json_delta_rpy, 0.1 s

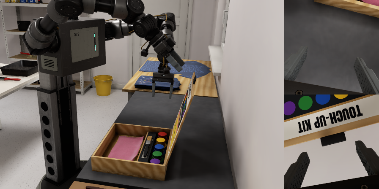R 734 -118 435, 67 22 -71, -29 96 2, 79. L 538 133 192, 9 -26 -96, -94 -34 1, 80. Base. Camera 1148 -1115 693, -48 81 -34, 86 51 2

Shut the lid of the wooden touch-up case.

{}
